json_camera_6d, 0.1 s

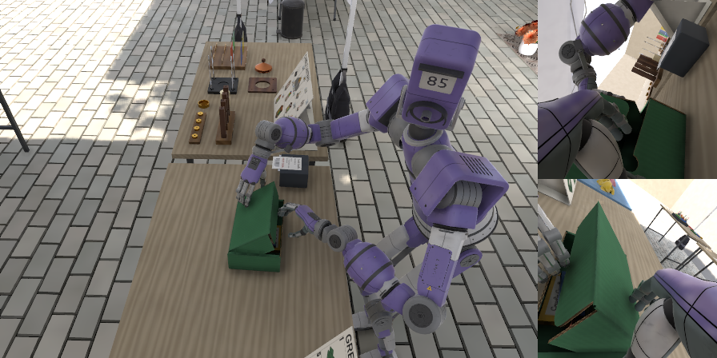R -48 53 1415, -3 77 64, -51 53 -67, 91, tips 15 -5 124, 19 104 124, 4 99 125, -13 99 122. L 65 149 1354, -68 37 63, 26 93 -27, 57, tips 15 -10 124, 21 -83 125, 4 -83 126, -13 -84 122. Base. Camera 1108, 1 -74 -67
{"right": {"position": [-0.048, 0.053, 1.415], "rotation": [0.857, 0.350, -0.379, -0.514, 0.531, -0.673], "gripper": 0.091, "thumb": [0.015, -0.005, 0.124], "index": [0.019, 0.104, 0.124], "middle": [0.004, 0.099, 0.125], "ring": [-0.013, 0.099, 0.122]}, "left": {"position": [0.065, 0.149, 1.354], "rotation": [0.687, 0.020, 0.726, 0.259, 0.927, -0.271], "gripper": 0.057, "thumb": [0.015, -0.010, 0.124], "index": [0.021, -0.083, 0.125], "middle": [0.004, -0.083, 0.126], "ring": [-0.013, -0.084, 0.122]}, "base": [0.000, 0.000, 0.000]}

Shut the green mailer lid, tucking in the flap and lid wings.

{"right": {"position": [-0.045, 0.058, 1.420], "rotation": [0.878, 0.327, -0.349, -0.478, 0.582, -0.658], "gripper": 0.076, "thumb": [0.015, -0.005, 0.124], "index": [0.023, 0.095, 0.127], "middle": [0.004, 0.099, 0.125], "ring": [-0.012, 0.099, 0.122]}, "left": {"position": [0.068, 0.157, 1.360], "rotation": [0.688, 0.018, 0.726, 0.261, 0.927, -0.271], "gripper": 0.057, "thumb": [0.015, -0.011, 0.124], "index": [0.022, -0.083, 0.125], "middle": [0.004, -0.082, 0.126], "ring": [-0.013, -0.084, 0.122]}, "base": [0.000, 0.000, 0.000]}
